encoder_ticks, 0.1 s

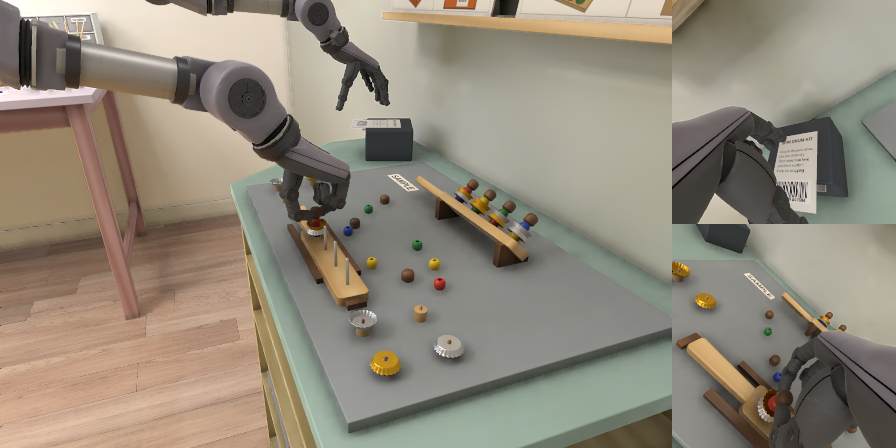R joints -23 23 98 20 -37 2, 340 -397 55, 0 -1 -100, 100 4 0, 5, tips 15 31 108, 22 57 110, 5 45 65, -12 42 58, -28 39 53. L joints 31 -18 51 155 48 -165, 622 -25 130, 0 0 -100, -100 0 0, 96, tips 15 12 123, 26 -105 124, 5 -106 125, -16 -106 122, -40 -102 103. Torso joints 649. Base. Camera 97 -961 351, 39 81 -45, 90 -44 -2
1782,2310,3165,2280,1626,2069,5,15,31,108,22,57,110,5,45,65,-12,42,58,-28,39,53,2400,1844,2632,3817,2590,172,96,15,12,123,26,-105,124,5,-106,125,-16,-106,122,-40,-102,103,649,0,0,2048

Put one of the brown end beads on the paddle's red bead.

1782,2309,3164,2280,1626,2069,6,15,30,108,22,58,110,5,45,65,-11,41,58,-27,39,53,2400,1844,2632,3817,2590,172,96,15,12,123,26,-105,124,5,-106,125,-16,-106,122,-40,-102,103,649,0,0,2048
